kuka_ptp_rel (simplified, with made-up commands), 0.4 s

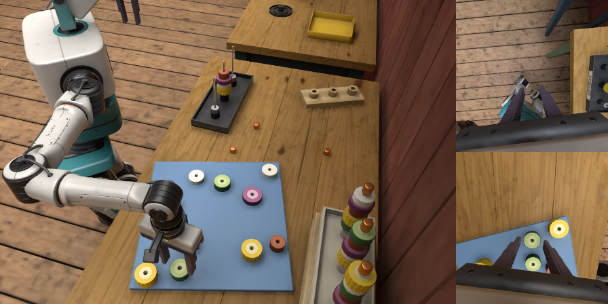R joints 79 123 -76 86 -84 95 -77, 130 -705 65, 0 -1 -100, -66 75 0, 60. L joints 139 51 -93 121 -46 102 -54, 283 193 239, 1 0 -100, 79 -62 1, 40. Torso joints 383. Base. Camera 76 -1103 870, 29 62 -73, 91 -42 0

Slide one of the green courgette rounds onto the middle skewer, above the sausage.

R: PTP_REL {A1 0.41, A2 0.18, A3 -2.56, A4 0.74, A5 -0.02, A6 -2.26, A7 0.30}
